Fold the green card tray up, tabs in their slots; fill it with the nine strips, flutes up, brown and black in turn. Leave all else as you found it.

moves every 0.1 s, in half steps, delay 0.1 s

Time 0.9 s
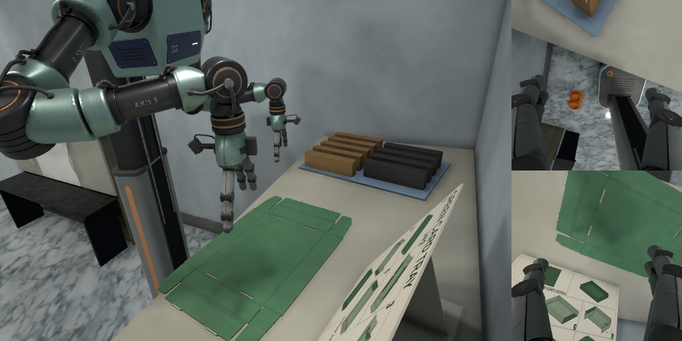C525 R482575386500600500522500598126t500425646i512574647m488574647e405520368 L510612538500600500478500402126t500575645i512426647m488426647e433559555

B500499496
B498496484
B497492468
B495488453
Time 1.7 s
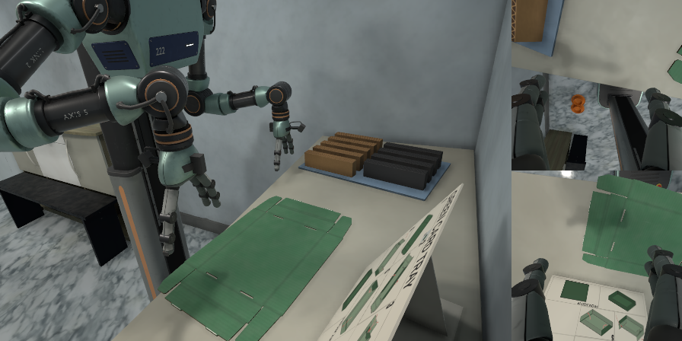C525 R453575369500600500541500591126t500425646i512574647m488574647e369520368 L511612512500600500459500409126t500575645i512426647m488426647e440559543

B492484430
B493485438
B495488449
B497491463
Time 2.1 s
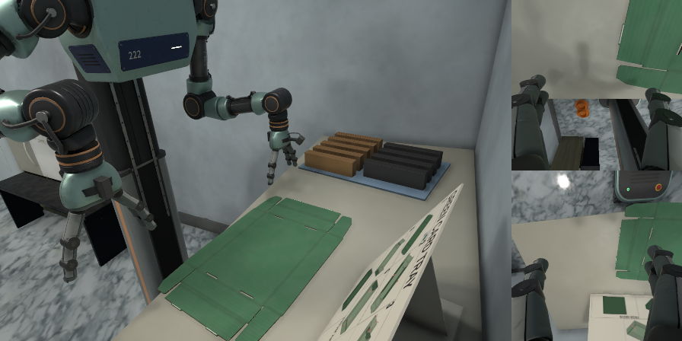C525 R422575359500600500558500582126t500425646i512574647m488574647e342520373 L507612487500600500442500419126t500575645i512426647m488426647e444559532

B498496481
hold
hold
hold
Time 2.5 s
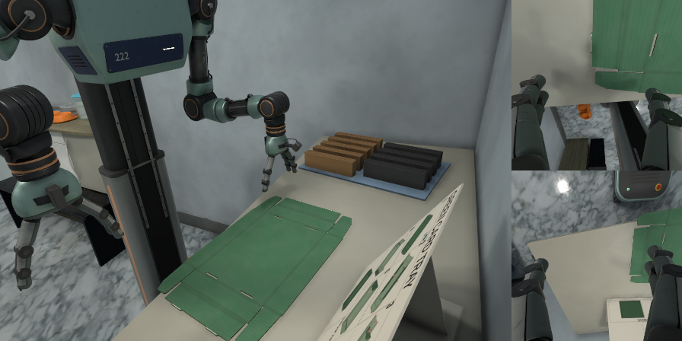C525 R414575357500600500562500578126t500425646i512574647m488574647e337521375 L506612481500600501438500422126t500575645i512426647m488426647e444559531

hold
hold
hold
hold
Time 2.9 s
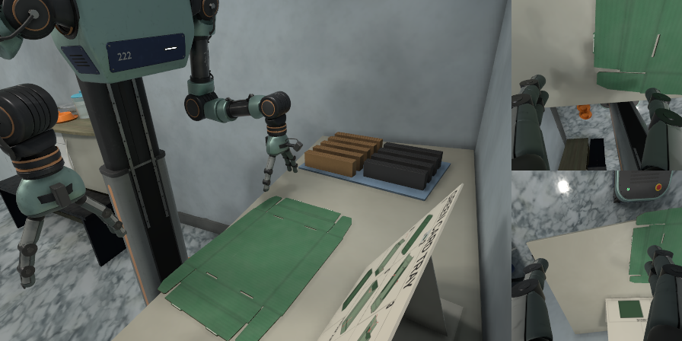C525 R415575357500600500562500579126t500425646i512574647m488574647e337521375 L506612482500600500438500422126t500575645i512426647m488426647e444559531

hold
hold
hold
hold
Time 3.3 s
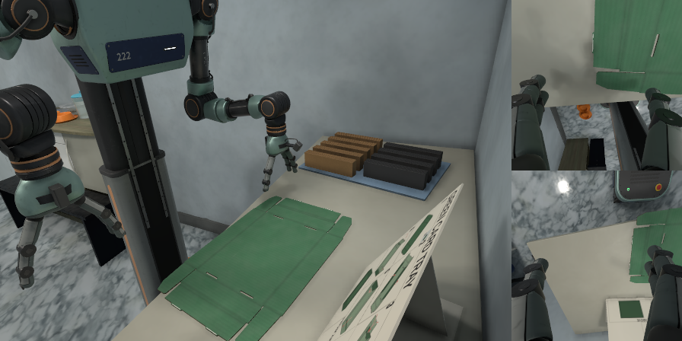C525 R415575357500600500562500579126t500425646i512574647m488574647e337521375 L506612482500600500438500422126t500575645i512426647m488426647e444559531

hold
hold
hold
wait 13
R505510507505506497500t500502501i500498501m500498501 L505500483494500501500t500497501i500502501m500502501
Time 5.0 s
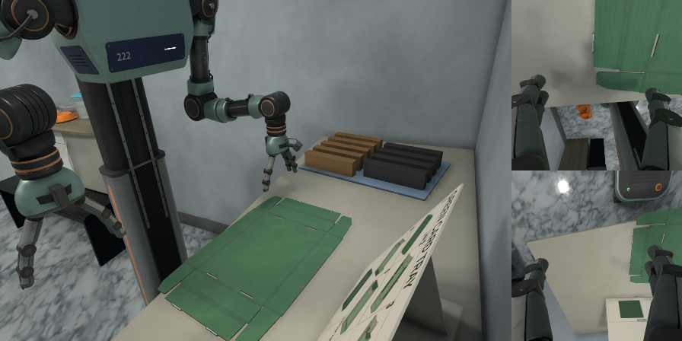C525 R415575357500600500562500579126t500425646i512574647m488574647e337521375 L506612482500600500438500422126t500575645i512426647m488426647e444559531

R510522512507514493500t500507503i500494502m500494502 L511502465488500500500t500490504i500508503m500508503
R513528515509516494500t500503501i500498501m500498501 L515504454486500499500t500495500i500505500m500505500
R513526515509516494500t500510503i500493502m500493502 L515504454486500499500
R515526515510518492500t500500499i500502499m500502499 L515502454486500499500i500501498m500501498
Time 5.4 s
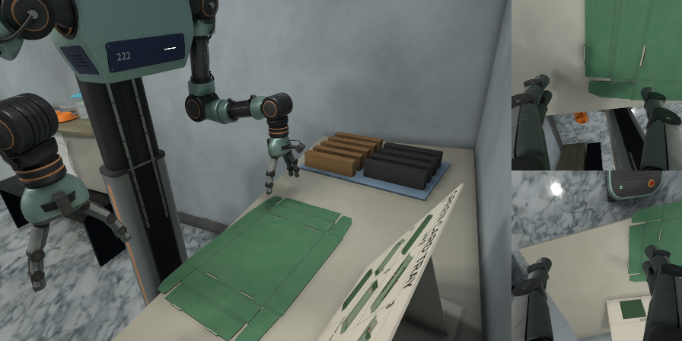C525 R417580359504600505568493573124t500430647i512570648m488570648e339527379 L508612474500600493438494422119t500568647i512432648m488432648e446560526

R517526517510518492500t500504501i500496501m500496501 L514502456486500499500t500499499i500502499m500502499
R517526519510516492500t500496497i500502498m500502498 L514502456485500501500t500497500i500504500m500504500
R517526519510516492500t500500497i500499498m500499498 L514502456485500501500t500492500i500505500m500505500
R519526518509516494500t500500498i500500498m500500498 L514502456486500499500t500496500i500504500m500504500
